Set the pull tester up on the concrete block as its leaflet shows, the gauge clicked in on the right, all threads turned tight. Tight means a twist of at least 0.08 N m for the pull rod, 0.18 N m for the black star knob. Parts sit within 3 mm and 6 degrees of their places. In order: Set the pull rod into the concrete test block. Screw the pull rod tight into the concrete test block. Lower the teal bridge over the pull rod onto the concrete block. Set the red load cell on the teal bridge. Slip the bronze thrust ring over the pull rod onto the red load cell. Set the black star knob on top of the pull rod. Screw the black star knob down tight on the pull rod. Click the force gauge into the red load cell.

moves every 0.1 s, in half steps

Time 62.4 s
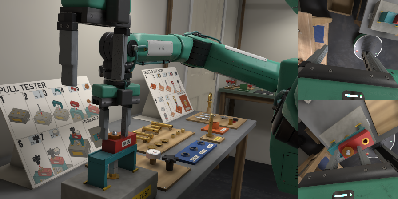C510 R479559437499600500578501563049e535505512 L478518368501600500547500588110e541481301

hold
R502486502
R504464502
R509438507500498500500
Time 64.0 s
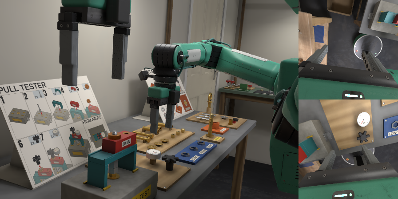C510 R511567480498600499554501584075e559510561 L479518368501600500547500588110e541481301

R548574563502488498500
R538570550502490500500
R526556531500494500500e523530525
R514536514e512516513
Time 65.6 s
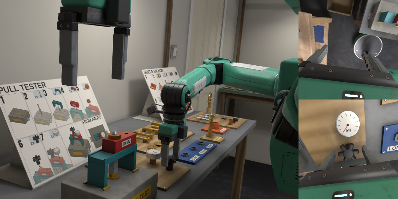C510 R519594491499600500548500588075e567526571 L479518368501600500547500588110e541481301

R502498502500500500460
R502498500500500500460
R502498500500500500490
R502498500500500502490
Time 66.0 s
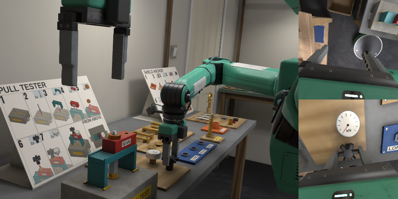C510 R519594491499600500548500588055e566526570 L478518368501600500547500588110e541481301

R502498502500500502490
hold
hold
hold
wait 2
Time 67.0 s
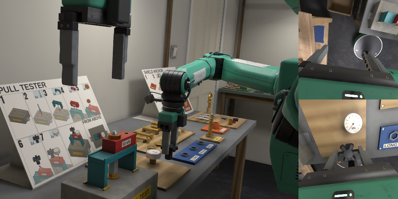C510 R517582488499600500542501591055e565521569 L479517368501600500547500588110e541481301

R459400442500462500500
R451404427500454500500
R446412420500450500500
R442420416500446500500
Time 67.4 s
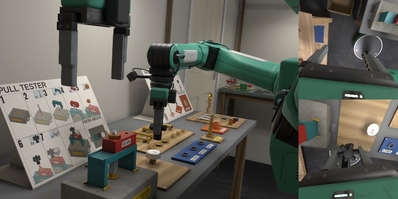C510 R506562473499600500509500600055e554510556 L478518368501600500547500588110e541481301

R439426412500444500500
R439428410500442502500
R437434409500440502500e453472395
R437438407498438502500
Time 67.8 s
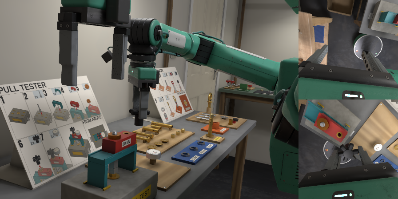C510 R491548453500600500466500594055e542504535 L478518368501600500547500588110e541481301

R437452407498440502500
R439470412500444502500
R456500437500458502500
R476524465500474502500
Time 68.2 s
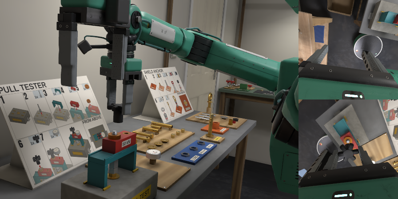C510 R480544437500600500435500576055e535503513 L478518367501600500547500588110e541480301

R491524489
hold
hold
R504498502500500500500
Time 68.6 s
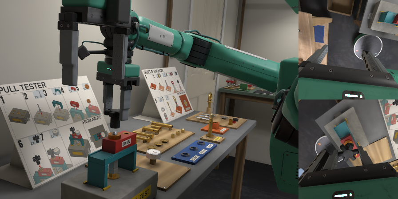C510 R479547437499600500433499574055e535505511 L479517368501600500547500588110e541480301

hold
R502504502
R502508504498500500500
R502512504
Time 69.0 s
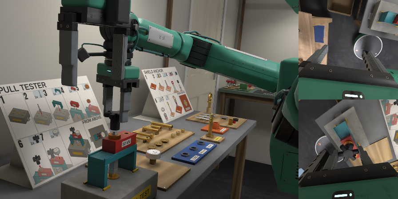C510 R479548437499600499433500574055e534506511 L478518368501600500547500588110e541480301

R502514504
hold
R504504500500508500500
R504504500500548500500
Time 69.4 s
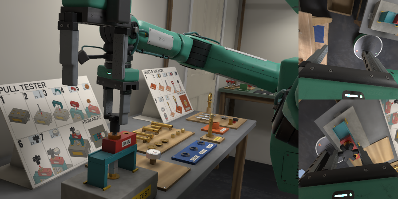C510 R479549437499600500438500578055e534507512 L479518368501600500547500588110e541480301

R504504500500592500500
R504504502500614500500
R504504502500620500500
R504504502500620500500
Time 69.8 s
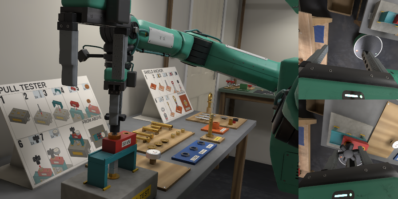C510 R479549437499600500514501599055e535504512 L479518368501600500547500588110e541480301

R504504502500620500500e503484494
R504504502500622500500
R504504502500622500500
R504504502500622500500
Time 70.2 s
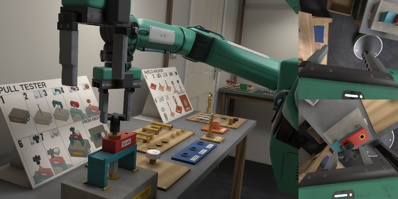C510 R479549437499600500585501553055e536500511 L479518368501600500547500588110e541481301

R504504502500620500500e505478491
R504504502500620500500
R504502502500622500500
R504502502500622500500
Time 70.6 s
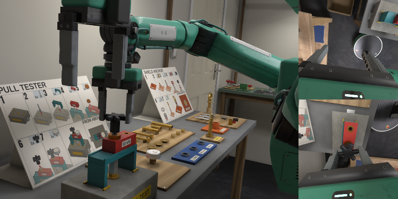C510 R479549437499600500595501468055e538495510 L479518368501600500547500588110e541480301

R504502500500620500500
R504502500500620500500
R504502500500620500500e508476485
R504502502500620500500
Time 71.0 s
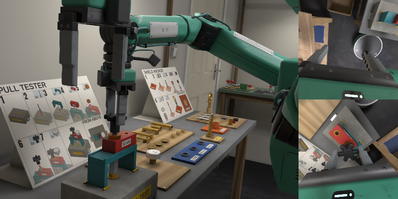C510 R479549437499600500538500407055e539490509 L479518368501600500547500588110e541480301

R504502502500622500500
R504502502500622500500
R504502500500622500500e512470479
R504502500500620500500
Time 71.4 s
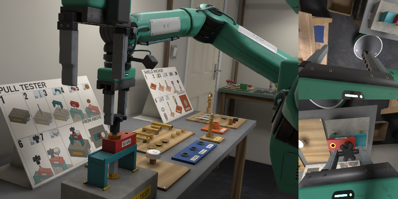C510 R479549437499600500452499412055e542484506 L479517368501600500547500588110e541480301

R504502500500620500500
R504502500500620500500
R502502502500610500500
R502502502500572500500
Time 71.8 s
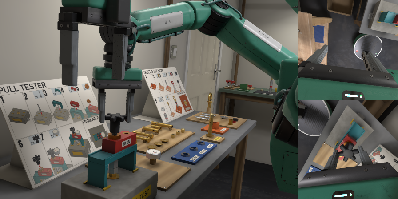C510 R479550437499600500404499474055e545477501 L479518368501600500547500588110e541480301

hold
R502502500500506500500
hold
hold
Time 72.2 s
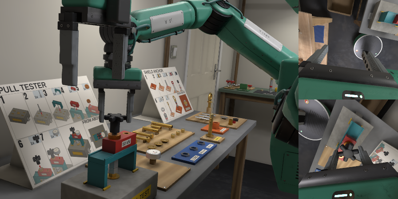C510 R479550437499600500402499479055e545477501 L479517368501600500547500588110e541480301

R504502500500498500513
hold
hold
R502498502
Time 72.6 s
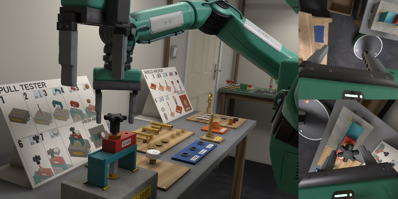C510 R479550436499600500402499479068e545477501 L478518368501600500547500588110e541480301

R504496502500492500500
R504496502500452500500
R504498502498408500500e487524512
R502498502498386500500
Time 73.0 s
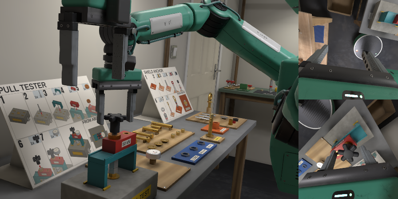C510 R479550437500600499421499439068e544479502 L479518368501600500547500588110e541480301

R502496502500380500500
R502498502500380502500
R504498500500382502500
R504498500500380500500
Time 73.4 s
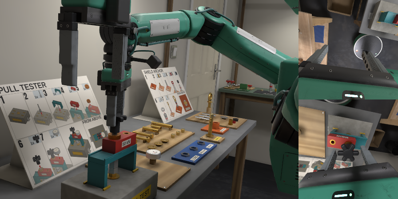C510 R479550437499600500496500400068e541486507 L478518368501600500547500588110e541481301

R504498502500380500500
R502498502500380500500
R502498502500380500500e489528505
R504498500500382500500
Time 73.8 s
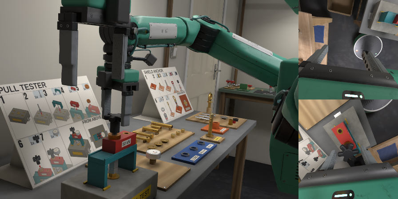C510 R479550437499600500574501433068e539492509 L478518368501600500547500588110e541481301

R504498500498382500500
R504498502498380500500
R502498502500380500500
R502498502500382500500e492522497
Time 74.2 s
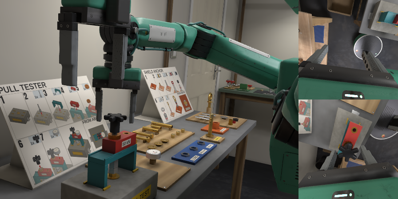C510 R479550437499600500599501514068e537497511 L478518368501600500547500588110e541481301

R504500500500380500500
R504498500500382500500
R504498502500380500500
R502498502500380500500
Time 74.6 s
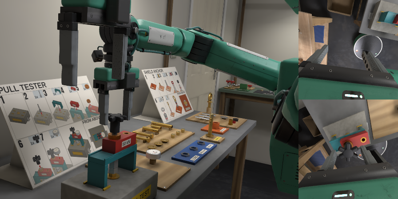C510 R479550437500600500553501585068e536502511 L478518368501600500547500588110e541481301

R502498502500380502500
R504498500500380500500e495512495
R504498500500380500500
R502498500500380500500
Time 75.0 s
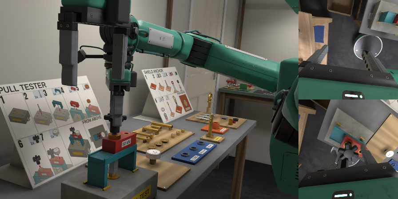C510 R479550437499600500470500595068e535505512 L479518368501600500547500588110e541480301

R502498502500390500500
R504498502500428500500
R504498502
hold
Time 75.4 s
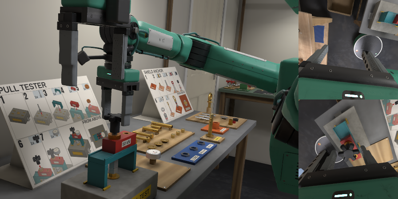C510 R479550437499600500433500574068e534507512 L478518368501600500547500588110e541480301

hold
R502498502500500500460
R502498502500500500460
R504498502500500500460
R504498500500500500490
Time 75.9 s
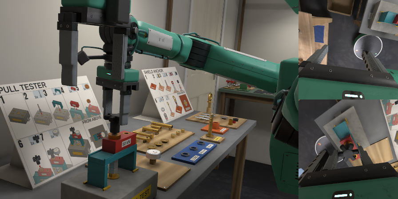C510 R479550437500600500433500574055e534507512 L478518368501600500547500588110e541480301

R504498500500526500490
R504498500500572500490
R504498500500606500500
R504498500500618500500
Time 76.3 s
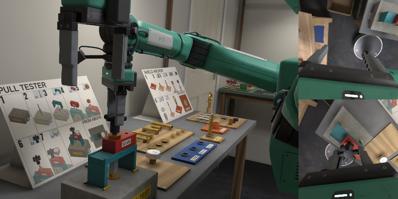C510 R479550437499600500472500596055e535506512 L478518368501600500547500588110e541481301

R504498500500618500500
R504498500500620500500
R504498500500618500500
R504498500500620500500e505478493
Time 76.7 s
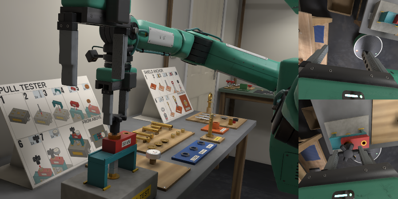C510 R479550437499600499555501584055e535502512 L478518368501600500547500588110e541481301

R504498500500620500500
R504498500500620500500
R504498500500620500500
R504498500500620500500
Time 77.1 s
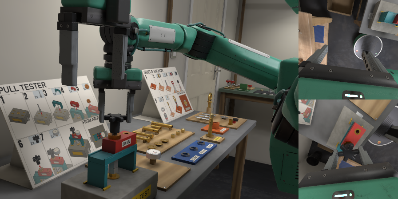C510 R479550437499600500599501511055e537497511 L478518368501600500547500588110e541481301

R504498500500618500500
R504498500500618500500
R504498500498618500500e509474489
R504498500498620500500
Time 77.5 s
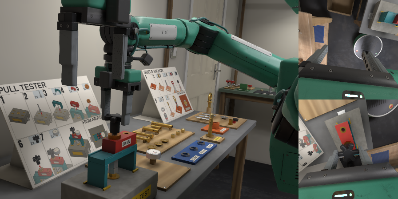C510 R479550437499600500573501432055e539492510 L478518368501600500547500588110e541481301

R504498500500620500500
R504498500498620500500
R504498500498618500500
R502500500498620500500
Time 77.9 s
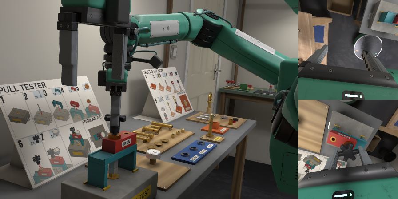C510 R479550437499600500495500400055e541487507 L478518368501600500547500588110e541481301

R502500500498620500500
R504498500498620500500e514470478
R504498500500618500500
R504498500500620500500
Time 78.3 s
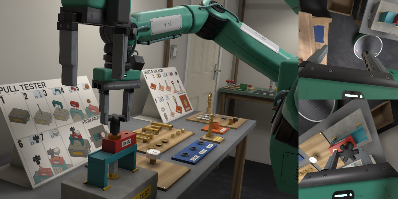C510 R479550437499600500420499440055e544480503 L478518368501600500547500588110e541481301

R504498502498594500500
R504498502498546500500
R502498500500512500500
hold
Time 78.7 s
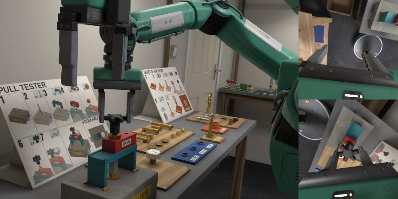C510 R479550436499600500402499479055e545477501 L478518368501600500547500588110e541481301

hold
R504498502500500500513
hold
hold
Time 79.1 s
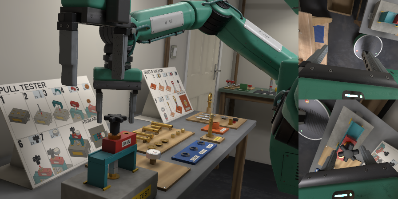C510 R479550436500600500402500479068e545477501 L478518368501600500547500588110e541481301

R502498502
R502498502498474502500
R502498500498428502500
R504498502500392500500
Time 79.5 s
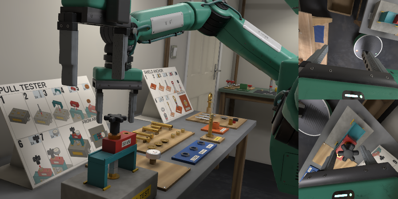C510 R479550436499600500410498457068e545479503 L479518368501600500547500588110e541481301

R502498502500380500500
R502498502500382500500
R504498502500382500500e485530512
R504498502500382500500
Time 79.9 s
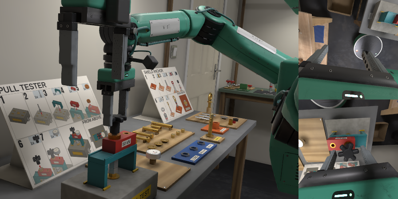C510 R479550437499600500475499403068e541486507 L478518368501600500547500588110e541481301

R504498502500380502500
R502498502500380502500
R502498502500380500500
R502498500500380500500
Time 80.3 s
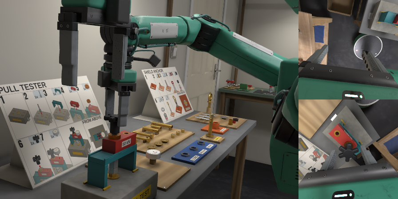C510 R479550437499600500558500418068e539492509 L478518368501600500547500588110e541481301

R504498500500380500500e493524505
R504500502500380500500
R504498502500380500500
R502498502500382500500
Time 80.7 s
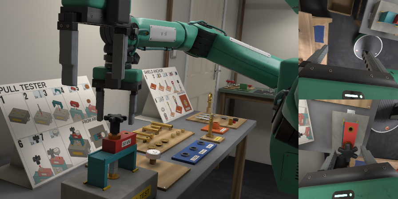C510 R479550437499600500600501492068e537497511 L479518368501600500547500588110e541481301

R502498500500382500500
R504500500500380500500
R504498502500380500500
R504498502500382500500
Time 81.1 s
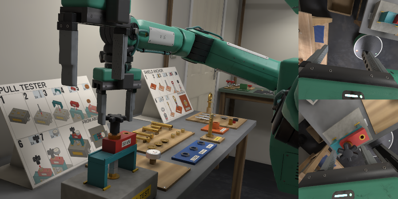C510 R479550437499600500570501571068e536502512 L478518368501600500547500588110e541481301

R502498502500382500500e495512495
R502498500500380500500
R504498500500380502500
R504498500500380502500
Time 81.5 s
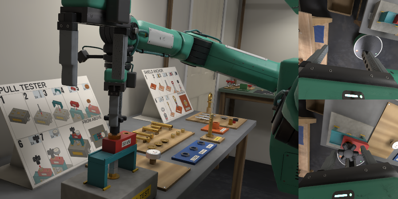C510 R479550437499600500490500600068e535505512 L478518368501600500547500588110e541481301

R504498502500382500500
R504498502500406500500
R502498502500454500500
R502498502500488500500
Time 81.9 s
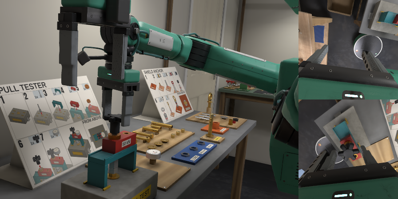C510 R479550437499600499433500574068e534507512 L478518368501600500547500588110e541481301

hold
hold
hold
R502498502500500500460
R502496502500500500460
